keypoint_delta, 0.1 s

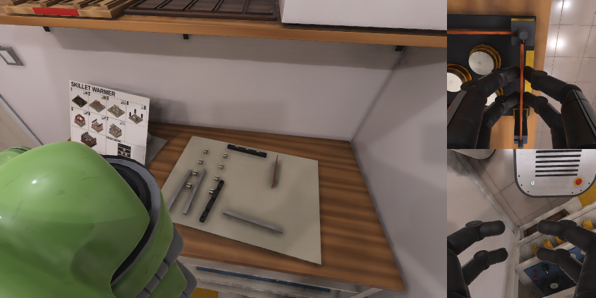R 239 831 -91, 1 100 0, -78 0 63, 34, tips 19 -25 130, 18 25 131, -18 25 131, -18 -25 130. L -507 646 330, -2 100 0, -16 0 -99, 0, tips 19 6 147, 18 -7 146, -18 -7 146, -18 7 146. Base. Head 39 46. Camera 1599, 0 72 70, 100 0 0

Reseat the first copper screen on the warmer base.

R500500500500500500500500500t500500500i500500500m500500500r500500500 L501506499497501497499500506t500487494i500517491m500519490r500485493 B500500500 E499500
